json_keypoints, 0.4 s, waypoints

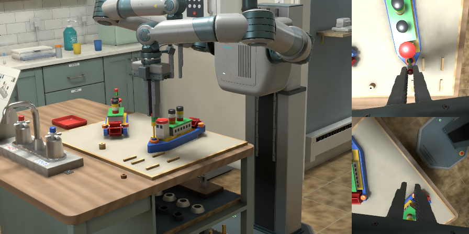R 385 -78 212, 0 0 -100, -68 74 0, 18. L 635 76 144, 0 0 -100, -13 99 0, 13. Base. Camera 1737 1391 611, -65 -71 -27, -73 68 -3
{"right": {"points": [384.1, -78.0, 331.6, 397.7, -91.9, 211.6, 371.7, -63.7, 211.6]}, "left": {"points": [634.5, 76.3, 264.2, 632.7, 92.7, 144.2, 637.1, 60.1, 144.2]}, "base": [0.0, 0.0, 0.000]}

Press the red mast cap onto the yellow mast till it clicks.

{"right": {"points": [384.2, -77.9, 331.4, 397.8, -91.9, 211.5, 371.8, -63.8, 211.4]}, "left": {"points": [634.4, 75.7, 249.4, 633.2, 86.0, 129.4, 635.9, 65.9, 129.4]}, "base": [-0.1, 0.0, 0.000]}
